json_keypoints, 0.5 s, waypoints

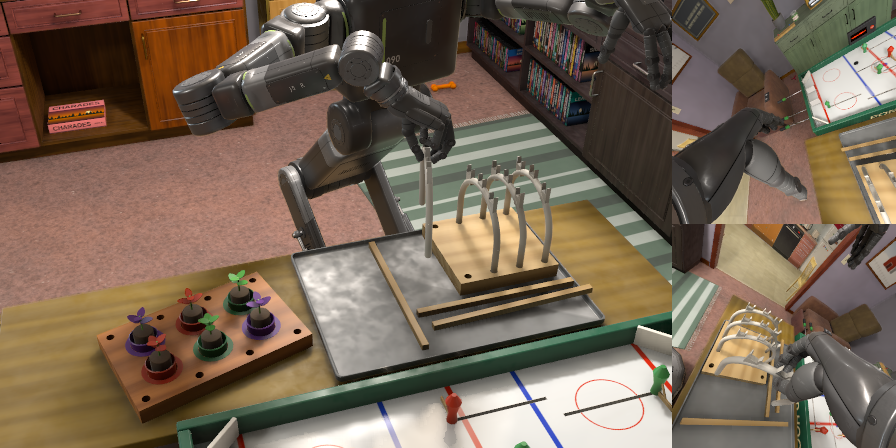R 434 -202 272, 3 5 -100, 51 86 6, 8, tips 15 35 124, 24 58 125, 6 58 125, -9 41 57, -21 40 52. L 599 80 426, 0 0 -100, -100 0 0, 96, tips 15 12 123, 21 -106 124, 4 -106 125, -13 -107 122, -28 -104 102. Base. Camera 1406 -931 979, -71 40 -58, 50 87 -2
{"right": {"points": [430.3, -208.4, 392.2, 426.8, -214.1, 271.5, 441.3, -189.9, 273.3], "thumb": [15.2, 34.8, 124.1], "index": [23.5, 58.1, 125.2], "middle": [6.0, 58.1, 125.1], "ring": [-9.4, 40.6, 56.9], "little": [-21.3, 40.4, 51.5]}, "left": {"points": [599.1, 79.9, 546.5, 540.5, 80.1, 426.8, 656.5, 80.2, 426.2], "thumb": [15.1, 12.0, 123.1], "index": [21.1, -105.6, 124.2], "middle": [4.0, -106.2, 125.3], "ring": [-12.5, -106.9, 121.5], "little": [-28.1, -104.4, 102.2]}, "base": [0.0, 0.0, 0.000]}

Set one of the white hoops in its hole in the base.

{"right": {"points": [425.8, -292.6, 431.0, 423.1, -294.6, 310.6, 439.0, -282.5, 311.7], "thumb": [16.1, 45.0, 120.6], "index": [22.5, 53.3, 123.5], "middle": [6.4, 53.5, 122.5], "ring": [-10.2, 42.2, 55.9], "little": [-21.4, 41.6, 51.0]}, "left": {"points": [599.5, 80.2, 546.3, 540.9, 80.4, 426.6, 656.9, 80.6, 426.1]}, "base": [0.1, 0.0, 0.000]}
